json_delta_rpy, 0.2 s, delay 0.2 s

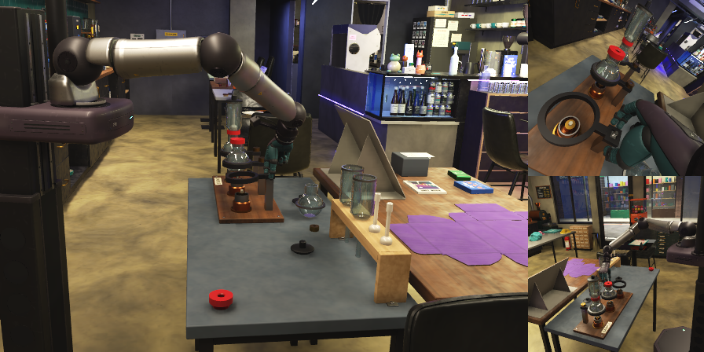R 519 333 136, -13 -3 -99, -19 98 -1, 38, tips 15 20 125, 24 73 125, 7 74 125, -10 40 66, -21 40 59. Base. Camera 597 -1229 544, -6 96 -26, 100 7 3

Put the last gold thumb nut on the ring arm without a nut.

{"arm": {"position": {"x": 8.9, "y": -8.1, "z": 12.0}, "rotation": {"roll": -0.7, "pitch": 0.2, "yaw": -8.5}, "grip": 0.41}}
